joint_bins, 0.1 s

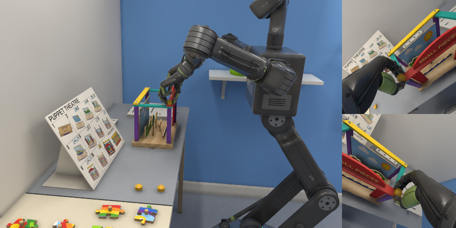R joints 113 69 -109 129 64 -70 69, 441 -258 1025, 1 1 -100, 100 -5 1, 16, tips 15 30 124, 24 60 125, 6 64 125, -10 42 56, -22 42 51. L joints 116 21 -111 118 67 -69 97, 441 10 1025, 1 -1 -100, -99 12 -1, 17, tips 15 -31 124, 24 -64 125, 5 -62 124, -10 -43 56, -22 -42 51. Torso joints 430. Base. Camera 303 1310 1413, 10 -94 -32, -99 -11 2

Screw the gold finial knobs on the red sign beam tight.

130 123 126 129 127 119 147 4 128 128 128 128 128 128 128 128 128 128 128 128 128 128 128 127 130 128 128 127 132 122 5 128 128 128 128 128 128 128 128 128 128 128 128 128 128 128 128 128 128 128
